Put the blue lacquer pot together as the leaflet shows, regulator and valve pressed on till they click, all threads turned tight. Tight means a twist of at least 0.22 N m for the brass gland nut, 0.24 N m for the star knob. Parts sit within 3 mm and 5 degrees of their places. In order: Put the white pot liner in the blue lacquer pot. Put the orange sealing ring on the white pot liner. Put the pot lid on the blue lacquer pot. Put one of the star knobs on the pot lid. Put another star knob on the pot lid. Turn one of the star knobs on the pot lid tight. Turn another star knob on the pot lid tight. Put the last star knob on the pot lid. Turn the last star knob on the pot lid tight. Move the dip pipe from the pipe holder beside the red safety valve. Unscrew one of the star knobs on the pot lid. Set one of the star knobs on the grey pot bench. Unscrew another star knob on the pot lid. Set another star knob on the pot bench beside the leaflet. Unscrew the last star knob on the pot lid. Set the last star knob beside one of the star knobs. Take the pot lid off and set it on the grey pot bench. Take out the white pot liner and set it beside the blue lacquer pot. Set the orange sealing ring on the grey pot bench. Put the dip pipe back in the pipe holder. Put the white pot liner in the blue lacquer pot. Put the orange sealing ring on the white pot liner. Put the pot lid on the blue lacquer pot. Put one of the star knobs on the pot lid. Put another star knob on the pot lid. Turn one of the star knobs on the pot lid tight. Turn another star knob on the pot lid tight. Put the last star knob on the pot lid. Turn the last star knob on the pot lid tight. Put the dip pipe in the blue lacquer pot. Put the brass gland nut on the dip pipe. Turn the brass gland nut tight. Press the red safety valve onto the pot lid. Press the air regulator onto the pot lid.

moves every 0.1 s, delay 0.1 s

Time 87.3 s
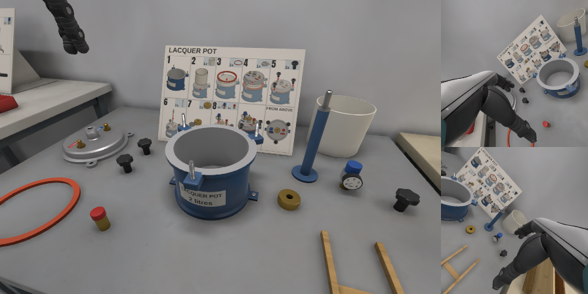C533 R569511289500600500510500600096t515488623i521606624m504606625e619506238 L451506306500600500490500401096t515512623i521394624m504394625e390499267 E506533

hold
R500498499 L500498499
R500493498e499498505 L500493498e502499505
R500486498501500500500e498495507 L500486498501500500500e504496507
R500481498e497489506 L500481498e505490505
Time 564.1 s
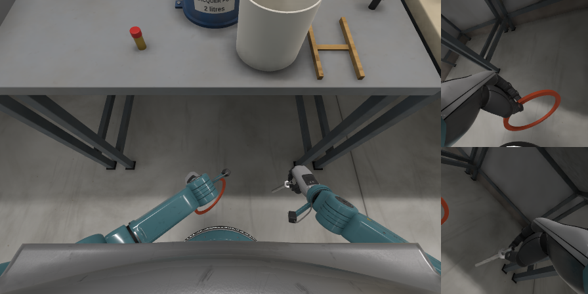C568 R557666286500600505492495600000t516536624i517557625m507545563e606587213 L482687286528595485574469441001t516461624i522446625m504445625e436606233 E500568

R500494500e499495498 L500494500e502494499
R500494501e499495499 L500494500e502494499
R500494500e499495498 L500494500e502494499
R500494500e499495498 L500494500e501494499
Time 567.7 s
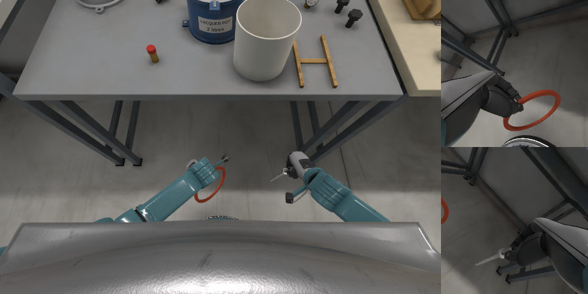C568 R557667298500600505492495600000t517536624i516557625m507545563e601592219 L482688298528595485574469441001t516461624i522446625m504445625e440606241 E500568

R500495500e499496499 L500495500e501495500
R500495500e499496499 L500495500e501495500
R500495500e498496499 L500495500m499510495e501495499
R500495500e498497499 L500495500e501495499
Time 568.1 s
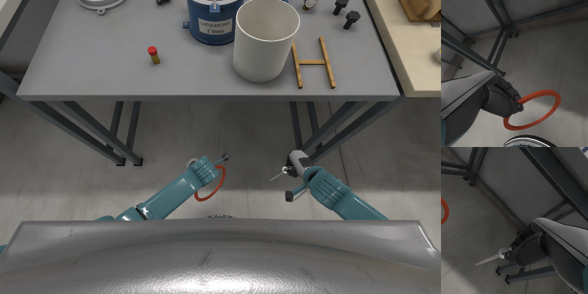C568 R557667299500600505492495600000t517536624i516557625m507545563e601592219 L482688299528595485574469441001t516461624i522446625m506445625e441606241 E500568

R500495500e499497499 L500495500e501495499
R500496500e499497499 L500496500e501496500
R500496500e499497499 L500496500m501511494e501496500
R500496500e499497499 L500496500e501496500
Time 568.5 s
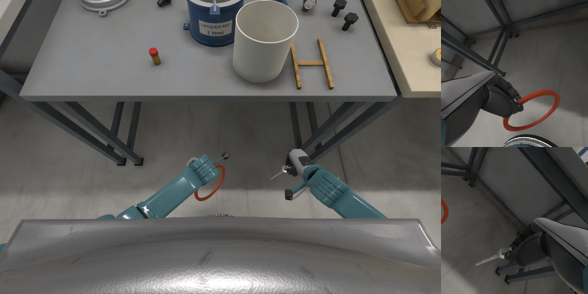C568 R557667300500600505492495600000t517536624i516557625m507545563e600593220 L482688299528595485574469441001t516461624i522446625m504445625e441606242 E500568

R500495500e499496499 L500495500e501495499
R500496500e499496499 L500496500m500510495e501495499
R500496500t499513495e499497499 L500496500e500496500
R500496500e499497499 L500496500e500496500
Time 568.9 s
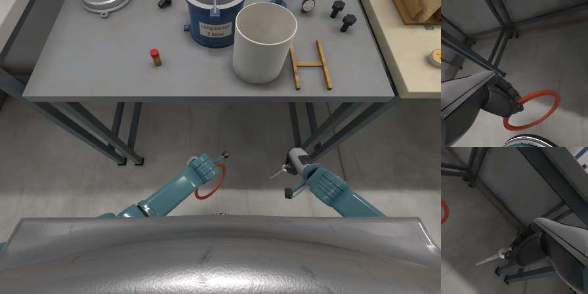C568 R557667301500600505492495600000t517536624i516557625m507545563e600593220 L483688300528595485574468441001t516461624i522446625m506445625e441606243 E500568

R500496500e499497498 L499496500e500496499
R500496500e499497499 L500496500e501496499
R500496500e499497499 L500497499e501497499
R500496500e499497499 L500497500e500497500
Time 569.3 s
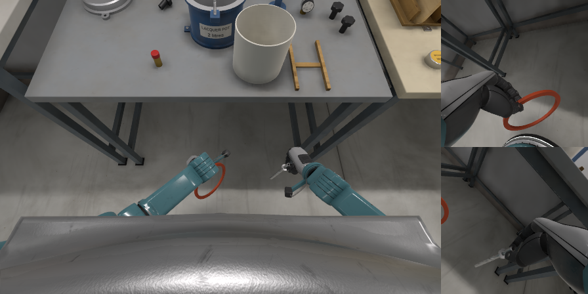C568 R557667302500600505492495600000t516536624i516557625m507545563e599593220 L482689301528595485574469441001t516461624i522446625m506445625e442606243 E500568

R500497500e499497499 L500497500e500497500
R500497500e499497499 L500496500e500497500
R500497500e499498499 L500496500e501497499
R500496500e499498498 L500497500e501497499
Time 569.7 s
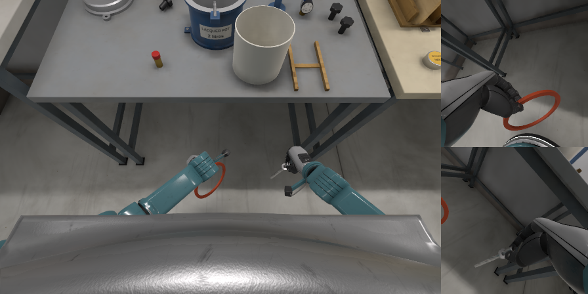C568 R557668303500600505492495600000t516536624i516557625m507545563e599594221 L482688302528595485574469441001t516461624i522446625m506445625e442606244 E500568

R500497500e499498499 L500497500e501497500
R500497500e499498499 L500497500e500497500
R500497500e499498499 L500497500e500497500
R500497500e499498499 L500497500e501497500
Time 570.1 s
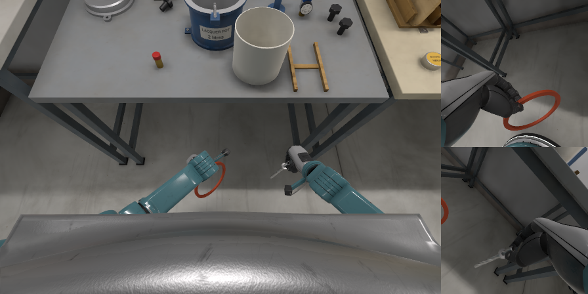C568 R557667303500600505492495600000t516536624i516557625m507545563e598594221 L482689302528595485574469441001t516461624i522446625m506445625e442606244 E500568

R500497500 Le501497500
Rt499512496i503485494 L500498500
R500498499 L500498500
R500498500 L500497500
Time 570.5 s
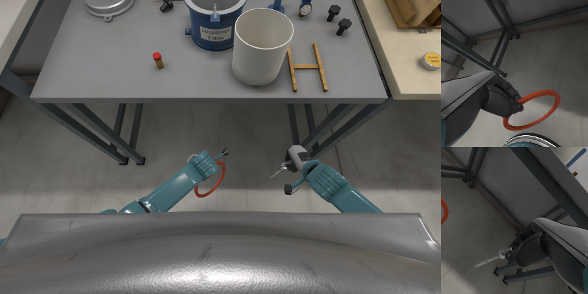C568 R557667303500600505492495600000t515536624i517557625m507545563e598594221 L482688302528595485574468441001t516461624i522446625m506445625e442606244 E500568

R500497500e498498499 Le501497500
Re497498499 L500498500
R500498500 L500498500
hold
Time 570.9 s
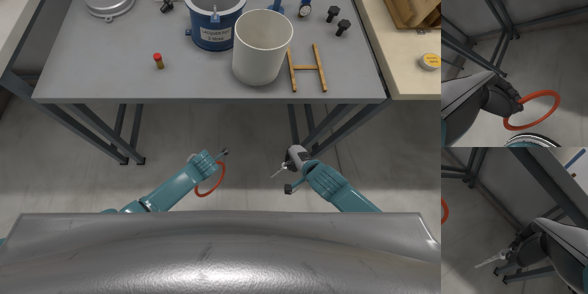C568 R557668304500600505492495600000t514536624i517557625m507545563e598594221 L482689303528595485574469441001t516461624i522446625m506445625e442606245 E500568

R500498500 L500499500
R500498500t502513496 L500498500
R500498500 L500498500
Re496499498
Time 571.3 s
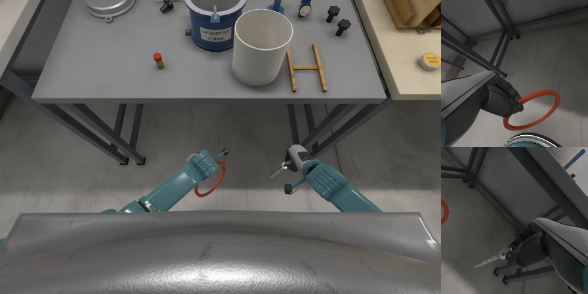C568 R557667304500600505492495600000t515536624i517556625m507545563e598594221 L482688303528595485574469441001t516461624i522446625m506445625e442606244 E500568

L500499500
Lt505471485
R500500500 L500500500
R500499500
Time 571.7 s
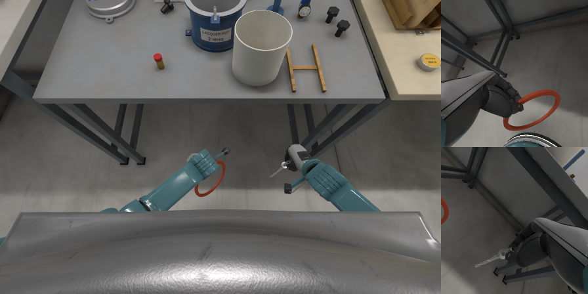C568 R557668304500600505492495600000t515536624i517556625m507545563e597595220 L482689303528595485574469441001t516461624i522445625m506445625e442606245 E500568

L500499500
hold
hold
Rt503514496i502486495
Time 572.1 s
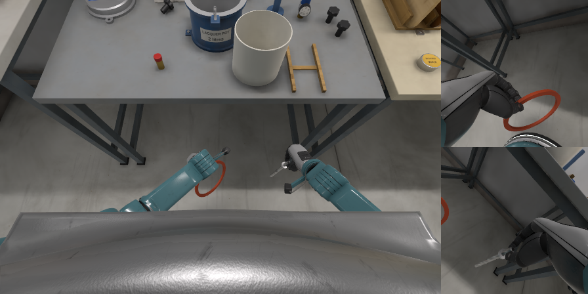C568 R557668304500600505492495600000t515536624i517556625m507545563e597595220 L482688303528595485574469441001t516461624i522445625m506445625e442606245 E500568

hold
hold
R501494501500499500500
R503487502500497500500
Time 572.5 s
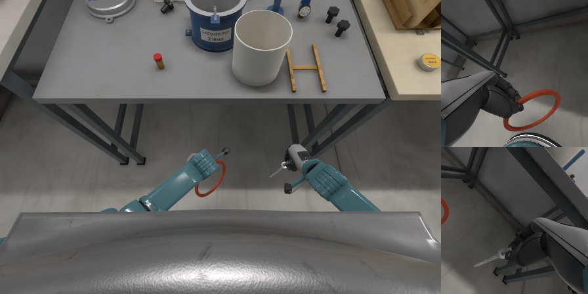C568 R557667304500600505491495599000t516536624i518557626m507545563e598594221 L482689303528595485574469441001t516461624i522445625m506445625e442606245 E500568

R506480503499495500500
R508474503499493500500
R509468504499491500500
R509464504499490500500
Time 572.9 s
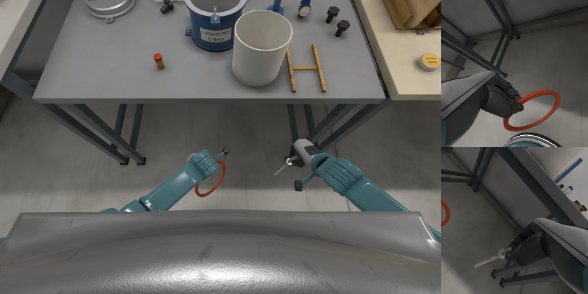C568 R561654306499600504480496598000t516536624i518557626m507545563e608588224 L482689303528595485574469441001t516461624i522445625m506445625e442606245 E500568

R510462504499490499500
R511461505499490499500
R511461505499489500500
R511461504498489500500
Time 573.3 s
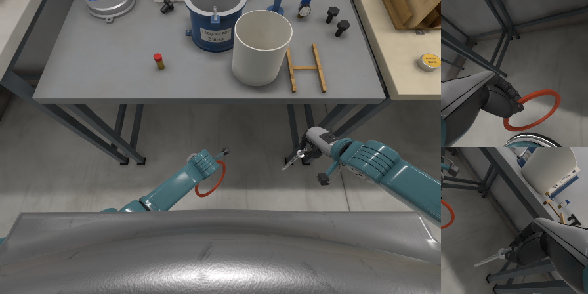C568 R565640308500600503467497594000t516536624i518557626m507545563e620574231 L482689303528595485574469441001t516461624i522445625m506445625e442606245 E500568

R510461505498490500500
R510461506499490500500
R510461506499490500500
R509461506499490500500
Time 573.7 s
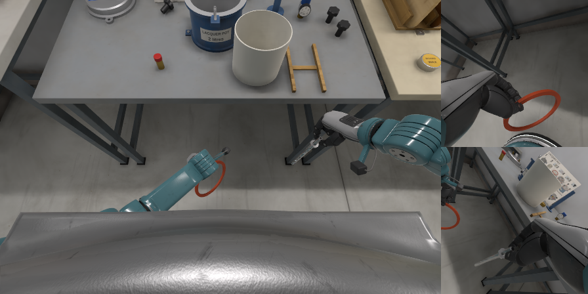C568 R569621310500600501451499587000t516536624i518557626m507545563e629556238 L482689303528595485574469441001t516461624i522445625m506445625e442606245 E500568

R508461508499490500500
R508462509499489500500t503513495i501486494
R507462509500489500500
R507462510500490500500
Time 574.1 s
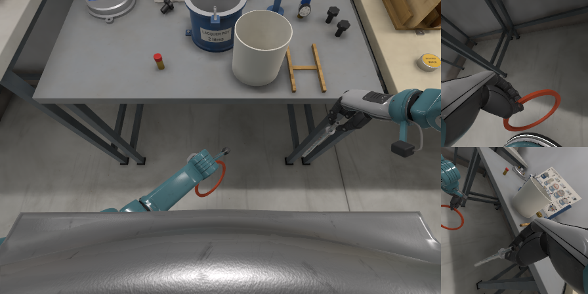C568 R572607313501600501440500580000t517536624i517556625m507545563e633541241 L482689303528595485574469441001t516461624i522445625m506445625e442606245 E500568

R506462511499490500500
R505461511499490501500
R503461511499491501500
R501461511500492500500
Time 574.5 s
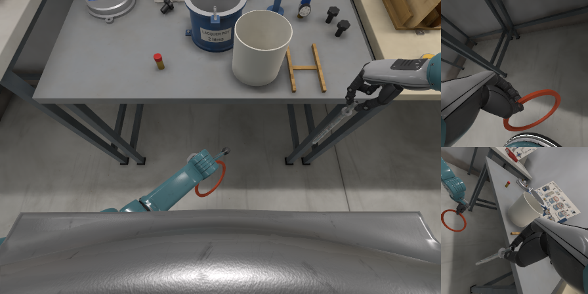C568 R575591318500600500429500570000t518536624i516556625m507545563e633539243 L482688303528595485574469441001t516461624i522445625m506445625e442606245 E500568

R499462510500493500500
R498462510500494500500
R495462510500495500500
R493462510500497500500
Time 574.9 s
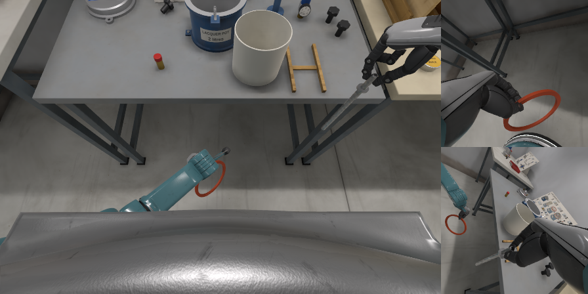C568 R573574322500600501423500563000t518536624i516556625m507545563e630547251 L482688303528595485574469441001t516461624i522445625m506445625e442606245 E500568

R491462510499498500500t500513496
R490462510
R488462509
R487463509
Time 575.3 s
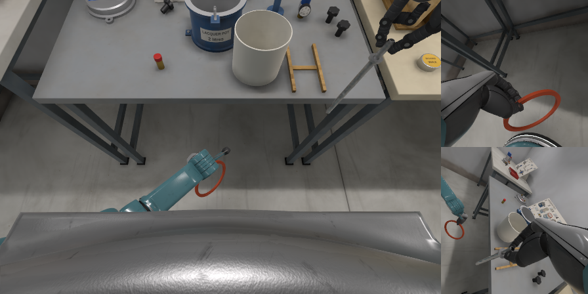C568 R569556327500600500421500562000t517535624i517556625m507545563e625549265 L482689303528595485574469441001t516461624i522445625m506445625e442606245 E500568

R487463509500501500500
R487463509
R487463509
R487463509
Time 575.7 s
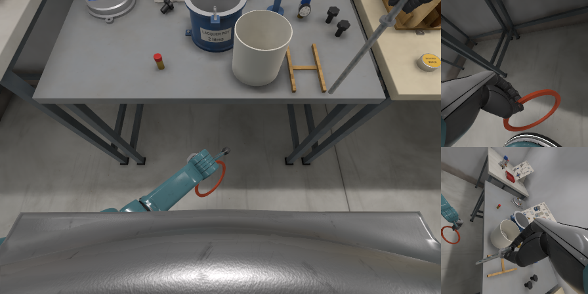C568 R564542330500600500422500562000t517535624i517556625m507545563e618544279 L482689303528595485574469441001t516461624i522445625m506445625e442606245 E500568

R487463508501501500500e487473520
R487464508e489469516
R489467507500501500500e490471513
R490472507t499514496e491475510
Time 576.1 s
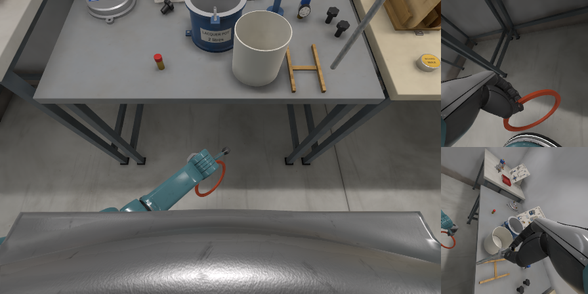C568 R559528333501600500422501563000t517535624i517556625m507545563e612532287 L482689304528595485574469441001t516461624i522445625m506445625e443606245 E500568

R492478506e494479505
R494484503e495485504
R498492501e498493501
R500498501
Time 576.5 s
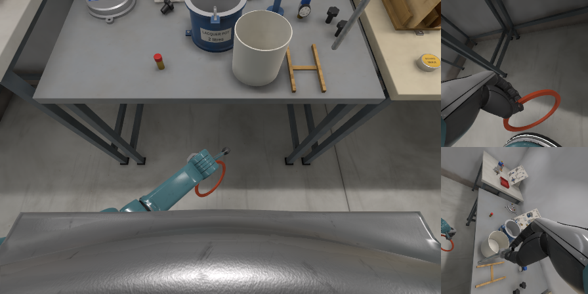C568 R556521335501600499423501563000t516535625i517556625m507545563e610525289 L482689303528595485574469441001t516461624i522445625m506445625e442606245 E500568

hold
hold
hold
E500498
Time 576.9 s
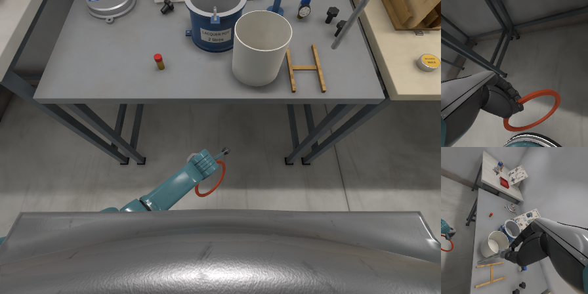C568 R556521335500600500423500563000t516535625i517556625m507545563e610526289 L482689304528595485574469441001t516461624i522445625m506445625e443606245 E500568

E500482
E500454
E500426
E500414
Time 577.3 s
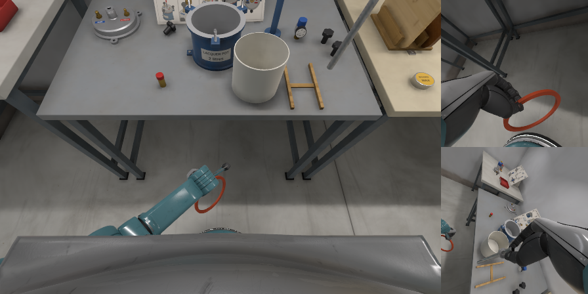C559 R556523332500600500423500564000t516535625i517556625m507545563e610528286 L483691301528595485574469440001t516461624i522445625m506445625e443608243 E500559

E500426
E500453
hold
hold
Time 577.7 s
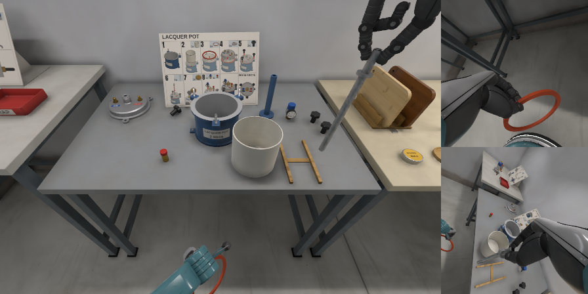C544 R557528328500600500423500564000t516535625i517556625m507545563e610533281 L483696297528595485574469440001t516461624i522445625m506445625e443613239 E500544

hold
hold
hold
Lt504471487m499510495
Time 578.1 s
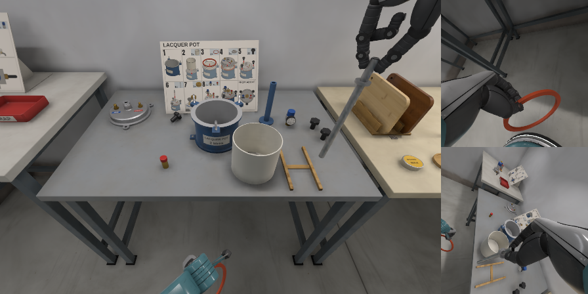C544 R557528328500600500423500564000t516535625i517556625m507545563e610533281 L483696297528595485574469440001t516461624i522445625m506445625e443613239 E500544

hold
L499501502502502499500
L497502504504503497500
L495503505506505495500
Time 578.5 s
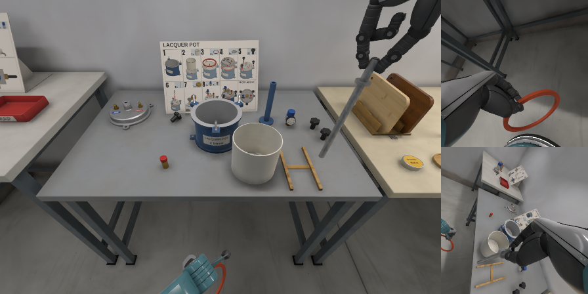C544 R557528328500600500423500564000t516535625i517556625m507545563e610533281 L482697298530595487572469438001t516461624i522445625m504445625e441613238 E500544

L494504507507507494500
L493504509509508493500
Rt501515495i502487495 L492504510511509492500
L490503509513510493500
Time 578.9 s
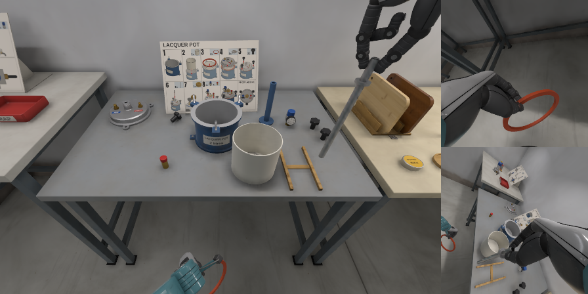C544 R557528328500600500423500564000t516535625i516556625m507545563e610533281 L480698302538592495561471426001t516461624i522445625m504445625e434614236 E500544

L489501509513510493500
L488498508513510494500
L487496507514510495500
L487495506515510496500
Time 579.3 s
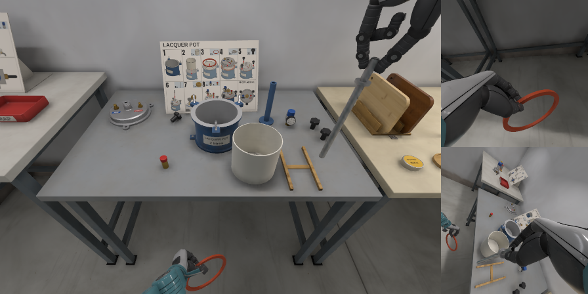C544 R557528328500600500423500564000t516535625i516556625m507545563e610533281 L475698306546588508545484412001t516461624i522445625m504445625e425613233 E500544

L486493505515510496500
L486491503514509497500
L485489502515509498500
L485488501515509498500
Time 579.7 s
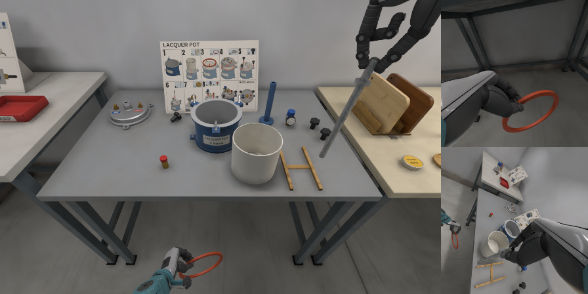C544 R557528328500600500423500564000t516535625i516556625m507545563e610533281 L470694308551584518534500406001t516461624i522445625m504445625e420612227 E500544

L485487499515510499500
L485486498515510500500e524503468
L484486495515509500500e530503471
L484485493515509501500
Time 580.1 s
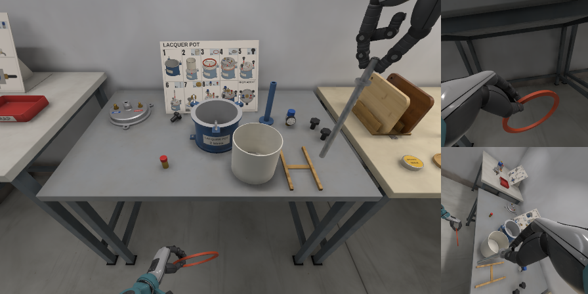C544 R557528328500600500423500564000t516535625i516556625m507545563e610533281 L462687307555578529518523404001t516461624i522445625m504445625e427613215 E500544

L484482493516508501500
L485482492516508501500
L485482491516509501500
L486481490516509502500
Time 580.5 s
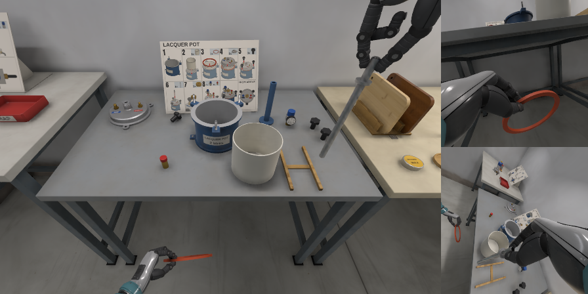C544 R557528328500600500423500564000t516535625i516556625m507545563e610533281 L457680304558572538507542410001t516461624i522445625m504445625e431612210 E500544

L485480488515509502500
L486480487515509502500
L486480486515509502500
L487480485516508502500
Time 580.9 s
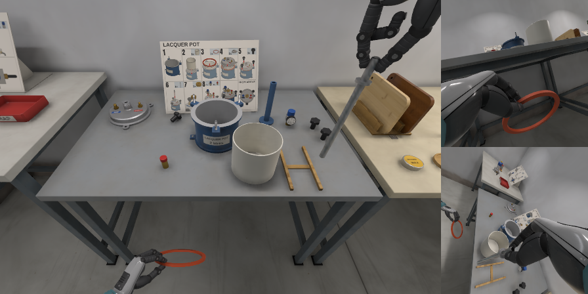C544 R557528328500600500423500564000t516535625i516556625m507545563e610533281 L451671299561565546494561421001t516461624i522445625m504445625e428611206 E500544

L487480483516508502500
L487480482515509502500
L487479481515509502500
L487479479515509502500
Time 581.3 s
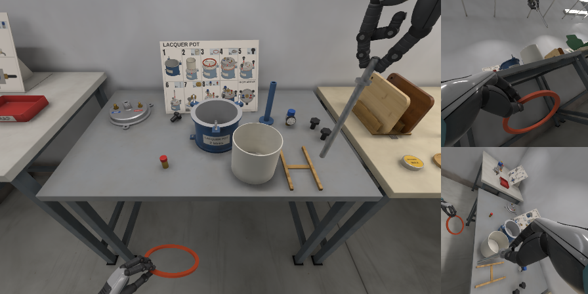C544 R557528328500600500423500564000t516535625i516556625m507545563e610533281 L445662291564556552483577438001t516461624i522445625m504445625e424609203 E500544

L487480478515509502500
L487479478515510501500e483494496
L488478477515510501500e483494495
L487474478516509501500e486493493
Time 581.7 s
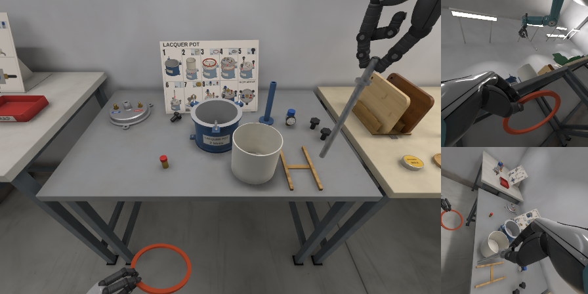C544 R557528328500600500423500564000t516535625i516556625m507545563e610533281 L440653282570546554474588459001t516461624i522445625m504445625e418607200 E500544

L487469481515507500500e489493492
L488463489514505498500e491493492
L490459497512503495500e494495492
L492457505509500494500t503471486e497496493
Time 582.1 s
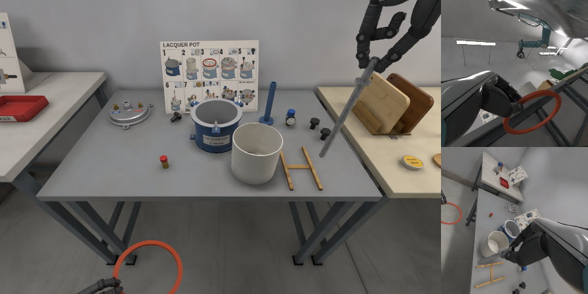C544 R557528328501600500423501564000t516535625i516556625m507545563e610533281 L434635277575532557474595481001t516461624i522445625m504445625e414604196 E500544

L494457510506499493500
Ri501488496 L495458512505498492500
L496461512505497493500
L496465511505497494500
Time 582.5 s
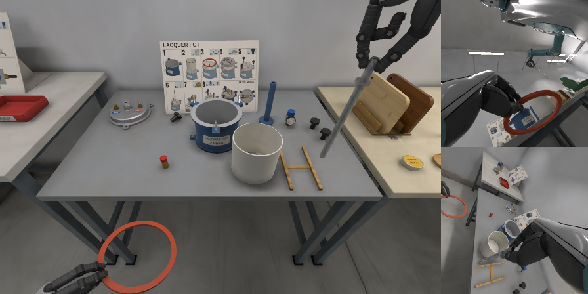C544 R557528328500600500423500564000t516536624i516557626m507545563e610533281 L433619282576522561483598487001t516461624i522445625m504445625e415603194 E500544

L497471509504498494500
Rt501513495i502486494 L498479507503499495500e510505503
L499486505e510505503
L499493503501499499500
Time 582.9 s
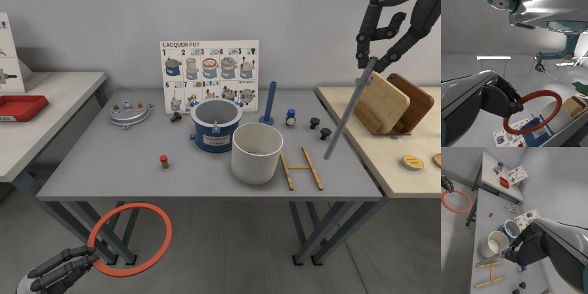C544 R557528328500600500423500564000t516536624i516557625m507545563e610533281 L432609285576515563489599491001t516461624i522445625m504445625e418604195 E500544

hold
hold
hold
L498500504501498499500
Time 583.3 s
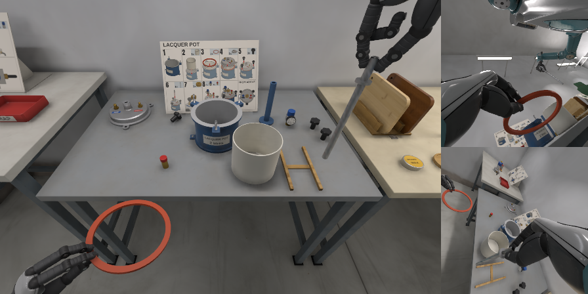C544 R557528328500600500423500564000t516536624i516557625m507545563e610533281 L431609285576514564489599491001t516461624i522445625m504445625e418605195 E500544

L495500509501496499500
L492500514502493499500
L490500519502491499500
L488500523503489498500
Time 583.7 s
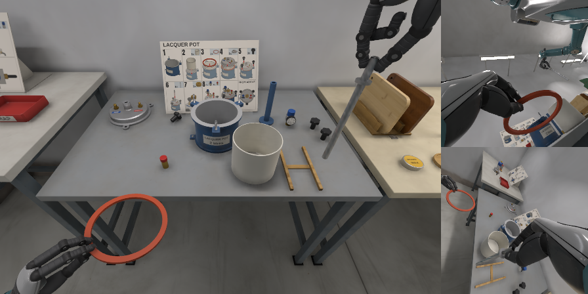C544 R557528328500600500423500564000t516536624i516557625m507545563e610533281 L428609291570511571491599492001t516461624i522445625m504445625e420607198 E500544

L486501526503487498500
L485501528503486498500
L484502529503486498500e507508520
L484504529504487498500e506507522
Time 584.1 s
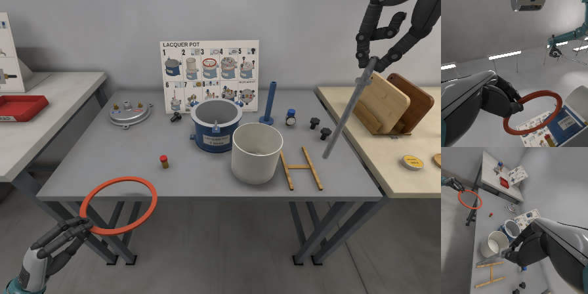C544 R557528328500600500423500564000t516536624i516557625m507545563e610533281 L421609303555506583496600496001t516461624i522445625m504445625e424610206 E500544

L485506529504487498500e507507525
L486508527503489498500
L488510523502490498500
L489510520501492499500
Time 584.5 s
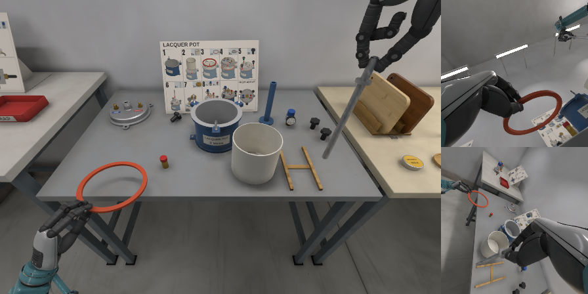C544 R557528328500600500423500564000t516536624i516557625m507545563e610533281 L414613316540500592499600500001t516461624i522445625m504445625e426613217 E500544

L491511518501493499500
L491512517501494499500
L491513516501495499500
L491514515501495500500
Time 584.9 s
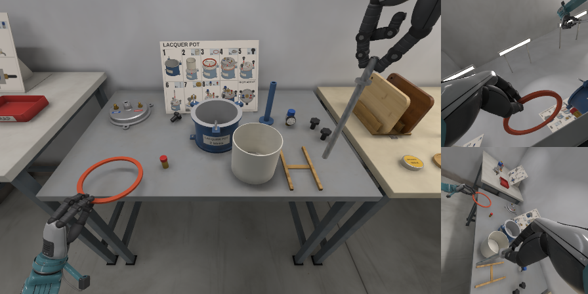C544 R557528328500600500423500564000t516536624i516557625m507545563e610533281 L410617322533498594501600502001t516461624i522445625m504445625e427614226 E500544

L492514515501495500500
L494513513501496499500
L495510510
L497506505500499500500
